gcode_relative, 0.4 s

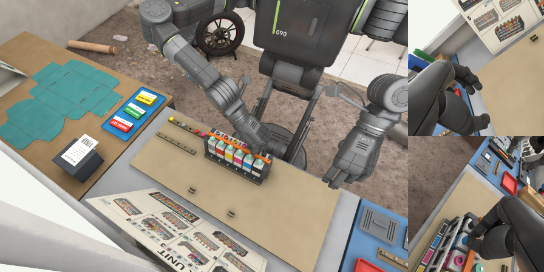R 406 44 133, 1 1 -100, 0 100 1, 0, tips 15 39 125, 17 50 125, 7 43 71, -10 40 63, -21 39 57. L 419 257 204, 0 0 -100, -100 1 0, 40, tips 15 -19 124, 24 -74 125, 6 -74 125, -10 -41 66, -22 -39 59. Base. Camera 787 156 772, -44 -35 -83, -53 84 -8

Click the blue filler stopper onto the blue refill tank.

T1 G91 G1 X0.1 Y-0.5 Z6.7 A0.0 B0.0 C0.0 S0.2
T1 M100 (thumb) 0.0 -2.2 0.6
T1 M100 (index) -0.4 3.0 1.3
T1 M100 (middle) 0.0 0.1 -2.8
T1 M100 (ring) 0.1 -0.1 -2.7
T1 M100 (little) 0.2 0.5 -1.8
T2 G91 G1 X0.0 Y0.0 Z0.0 A0.0 B0.0 C0.0 S40.0
